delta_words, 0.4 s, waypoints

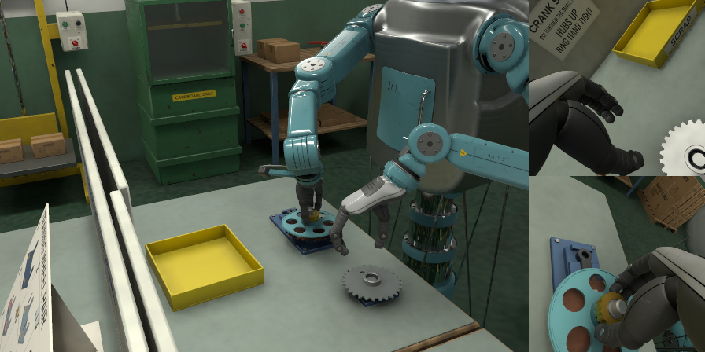R 88 550 1045, 0 100 0, 35 0 94, 41, tips 13 19 124, 21 75 125, 4 74 125. L 162 482 791, 0 100 0, 99 0 13, 52, tips 15 -13 124, 21 -80 126, 4 -81 125. Base. Camera 624, -1 39 92, 100 3 0

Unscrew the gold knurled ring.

R right 1 up 3 near 1 cw 7 open 11t501494500i500505500m500505500 L right 0 open 1t500500500i500499500m500500500 B500500500
